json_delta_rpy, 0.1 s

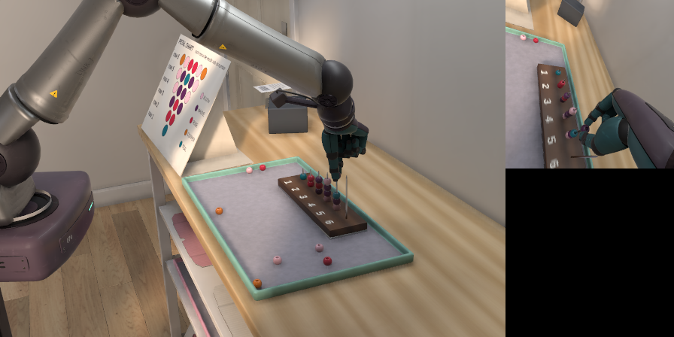R 614 210 110, 0 -1 -100, 31 95 -1, 3, tips 15 34 125, 16 59 126, 7 45 63, -10 43 56, -22 41 51. Camera 521 -921 598, -6 92 -39, 100 4 -5

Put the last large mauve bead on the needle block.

{"arm": {"position": {"x": -0.1, "y": 0.0, "z": -2.5}, "grip": 0.00}}
